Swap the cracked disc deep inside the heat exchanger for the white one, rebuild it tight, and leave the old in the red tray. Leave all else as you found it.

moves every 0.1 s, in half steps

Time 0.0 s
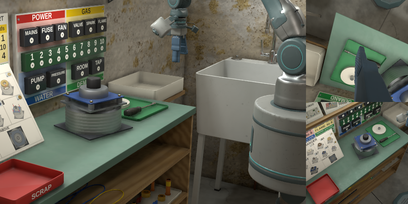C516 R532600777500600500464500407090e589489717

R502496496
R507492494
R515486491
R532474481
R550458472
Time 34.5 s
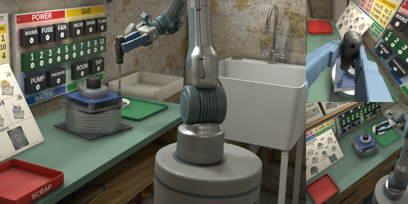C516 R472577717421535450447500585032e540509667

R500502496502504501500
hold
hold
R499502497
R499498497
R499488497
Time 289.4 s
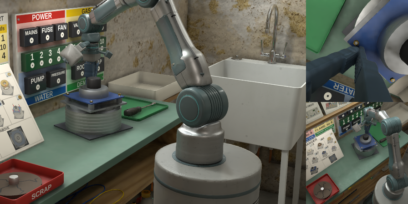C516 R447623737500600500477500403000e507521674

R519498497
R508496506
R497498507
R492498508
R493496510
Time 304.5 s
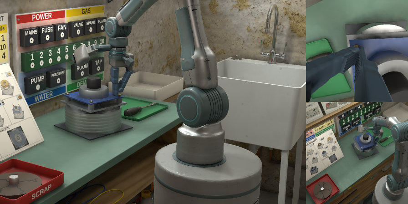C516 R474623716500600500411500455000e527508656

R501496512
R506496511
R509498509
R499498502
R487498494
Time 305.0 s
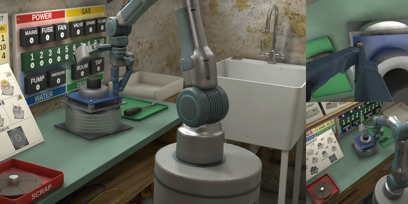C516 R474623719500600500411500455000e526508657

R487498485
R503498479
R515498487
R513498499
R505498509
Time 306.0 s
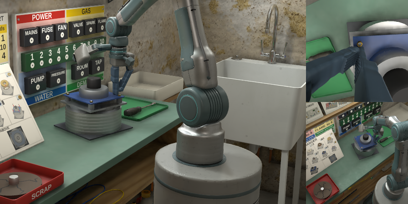C516 R474623719500600500411500455000e526508657

R488498484
R502498481
R514496489
R513498499
R506498507
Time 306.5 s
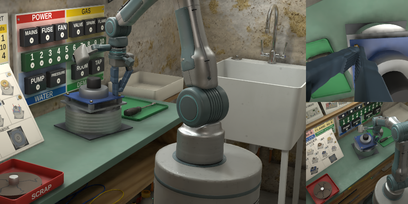C516 R474623716500600500411500455000e527508656

R502498510
R506498511
R509498510
R500498504
R487498494
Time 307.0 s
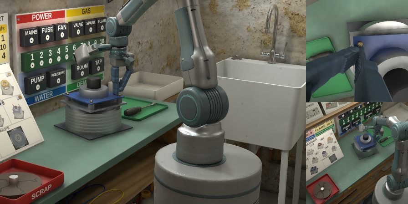C516 R474623719500600500411500455000e526508657

R488498484
R501498478
R513496486
R513496499
R507498510
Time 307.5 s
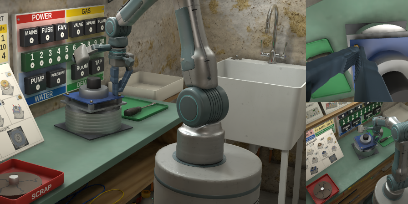C516 R474623716500600500411500455000e527508656

R501498512
R506498511
R509498509
R499498502
R487498494
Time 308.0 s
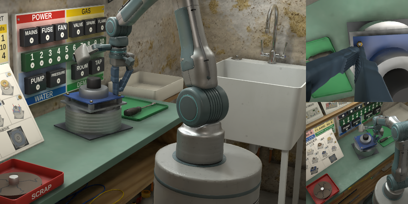C516 R474623719500600500411500455000e526508657

R487498485
R503498479
R513496486
R513496499
R507498510
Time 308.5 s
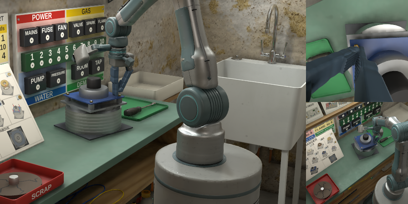C516 R474623716500600500411500455000e527508656

R501498512
R506498511
R509498509
R499498502
R487498494
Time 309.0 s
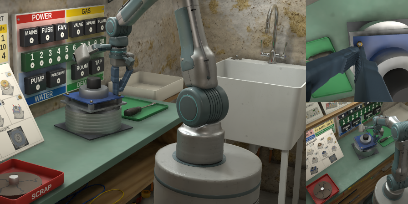C516 R474623719500600500411500455000e526508657

R487498485
R503498479
R513496486
R513496499
R507498510
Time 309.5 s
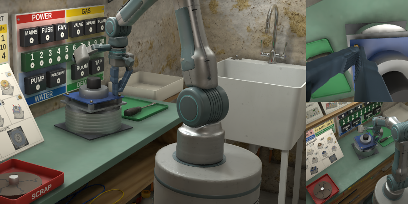C516 R474623716500600500411500455000e527508656

R501498512
R506498511
R509498509
R499498502
R487498494
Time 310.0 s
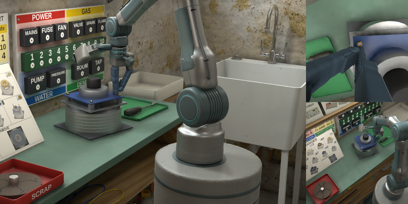C516 R474623719500600500411500455000e526508657

R489498486
R503498479
R513496486
R513498499
R505498509
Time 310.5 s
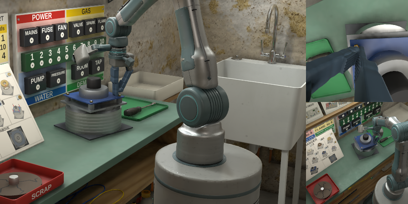C516 R474623717500600500411500455000e527508656

R501498512
R506498511
R509498509
R500498504
R488498501
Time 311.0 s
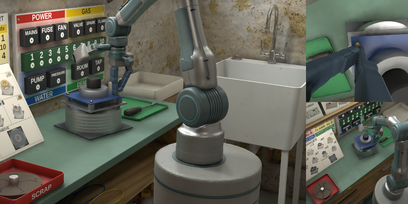C516 R474623718500600499411500455000e526508657

R487498501
hold
hold
hold
R505496498502528501500
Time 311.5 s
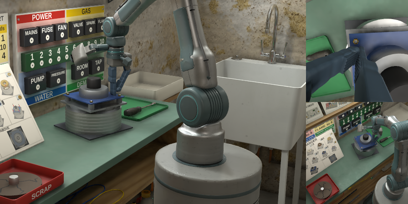C516 R472623718500600500410500455000e525509657

R509496500502558501500
R513498499500574500500
R513498499500570500500
R510498493500546500500
R508496488
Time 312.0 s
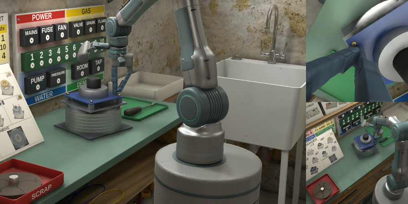C516 R474623719500600500400500504000e526508657

R509498489
R511498496
R509498504
R508498508
R513498506
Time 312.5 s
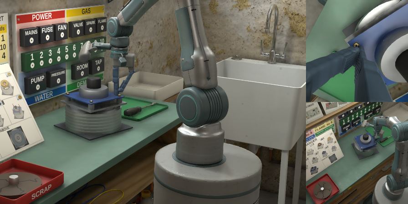C516 R476623718500600500400500505000e527508656

R515496505
R503496503
R490498502
R484498493
R493498482
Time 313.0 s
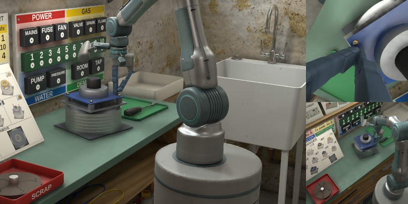C516 R475623719500600500400500505000e526508657

R505498483
R512498492
R509498504
R508496508
R512496508
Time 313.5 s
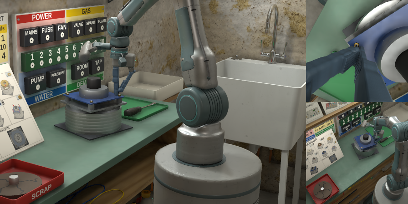C516 R476623718500600500400500505000e527508656

R515498505
R503498503
R489498504
R483496503
hold
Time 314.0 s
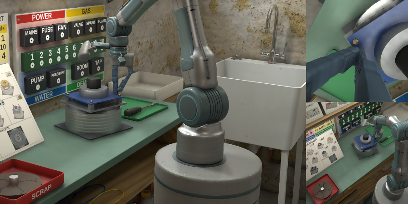C516 R474623720500600500400500505000e526509658

R500498500
hold
hold
R501486498
R502470496
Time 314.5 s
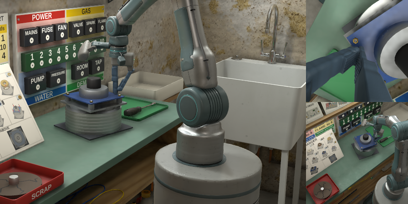C516 R475622720500600500400500505000e526509658

R502444496
R501424498500500500540
R501406507502504501540
R504408519504510500540
R509466548512520499540
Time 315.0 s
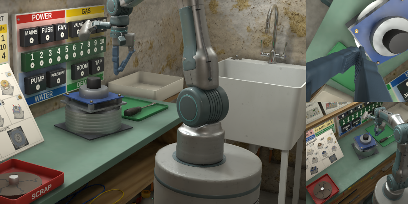C516 R475602723500600502400500510000e531506652

R511536573517528497540
R512582586519532496540
R514588587519532496540
R517586584520532494540
R516584583520532494521
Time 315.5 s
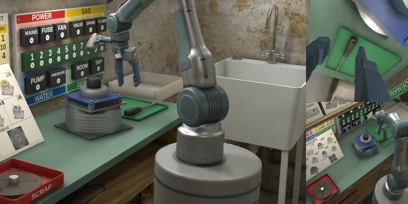C516 R478621745507598517407501536062e523511665

R513578574518530493500
R512568562516524494500
R509548543513516495500
R506530527510510498500
R502512510505506498500
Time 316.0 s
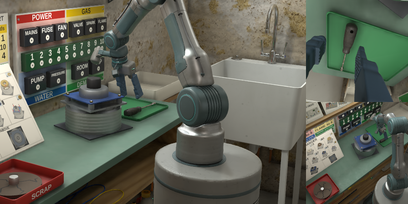C516 R480635757514596524414500551062e516519676

R501502503
hold
hold
R504508500500500500488
R506520501
R510540502
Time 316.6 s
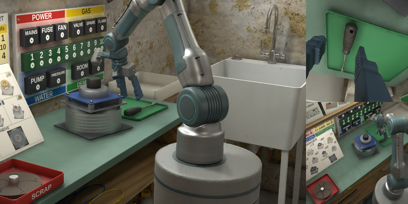C516 R481637758515596524415500552062e515520678

R512552503502498501500
R513552501
R511542500
R507532499
R506528496
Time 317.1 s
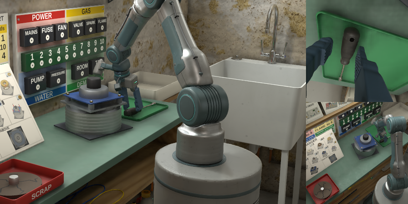C516 R483649759515596525414500551050e513524683

R504520495
R506512496
R503504497
hold
hold
R501498498500500500460
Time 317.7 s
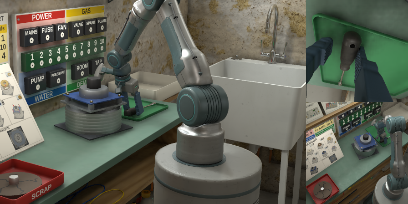C516 R484652758515596525414500551050e512525684

R501498498500500500460
R501498498500500500460
R502496496500500500462
hold
hold
